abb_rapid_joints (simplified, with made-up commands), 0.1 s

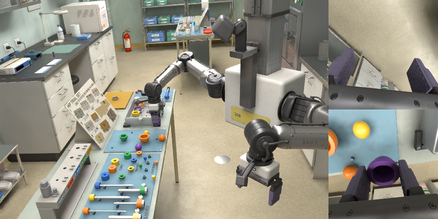R joints 76 114 -87 132 87 -78 62, 232 -521 88, 0 0 -100, -70 -71 0, 52. L joints 117 57 -104 95 105 -97 37, 525 358 265, 0 0 -100, 0 -100 0, 94. Torso joints 292. Base. Camera 1147 779 864, -55 -73 -42, -77 63 -8
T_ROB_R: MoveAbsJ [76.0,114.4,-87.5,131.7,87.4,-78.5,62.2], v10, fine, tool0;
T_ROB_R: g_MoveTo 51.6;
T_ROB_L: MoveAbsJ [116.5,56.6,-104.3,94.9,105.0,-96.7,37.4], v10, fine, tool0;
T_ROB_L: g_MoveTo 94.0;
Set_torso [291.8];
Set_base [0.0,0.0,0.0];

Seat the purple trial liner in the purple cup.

T_ROB_R: MoveAbsJ [76.2,118.2,-83.6,125.0,91.9,-81.6,51.6], v300, fine, tool0;
T_ROB_R: g_MoveTo 42.9;
T_ROB_L: MoveAbsJ [116.8,56.4,-104.2,94.7,105.2,-97.1,37.4], v30, fine, tool0;
Set_torso [287.4];
